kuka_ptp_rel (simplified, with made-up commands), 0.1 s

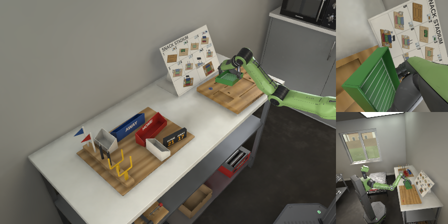R joints 58 47 77 -108 -11, 502 -607 995, -36 -35 -87, 81 -57 -10, 96, tips 15 -12 123, 21 104 124, 4 101 126, -13 100 122. Torso joints 546. Base. Camera 880 771 1917, -2 -76 -65, -100 2 0

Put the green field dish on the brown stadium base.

PTP_REL {A1 -4.71, A2 2.35, A3 2.20, A4 0.74, A5 3.46}
GRIP(84.6)
